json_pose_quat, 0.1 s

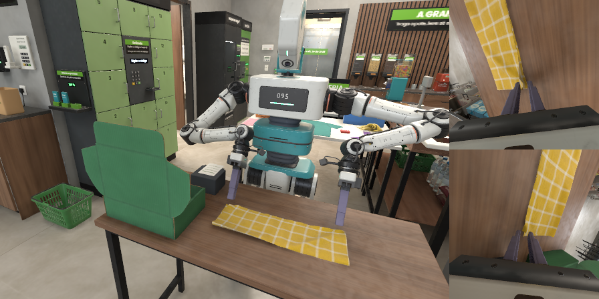R 418 -105 37, 48 1 -88, 87 11 48, 21. L 403 287 37, 48 1 -88, -88 5 -48, 21. Base. Camera 1186 205 558, -85 -38 -36, -42 91 2
{"right": {"position": [0.418, -0.105, 0.037], "rotation": [0.181, 0.644, 0.724, 0.170], "gripper": 0.021}, "left": {"position": [0.403, 0.287, 0.037], "rotation": [0.183, -0.669, 0.701, -0.168], "gripper": 0.021}, "base": [0.000, 0.000, 0.000]}

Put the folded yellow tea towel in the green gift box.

{"right": {"position": [0.403, -0.104, 0.041], "rotation": [0.156, 0.639, 0.740, 0.141], "gripper": 0.027}, "left": {"position": [0.388, 0.288, 0.041], "rotation": [0.156, -0.665, 0.717, -0.141], "gripper": 0.026}}
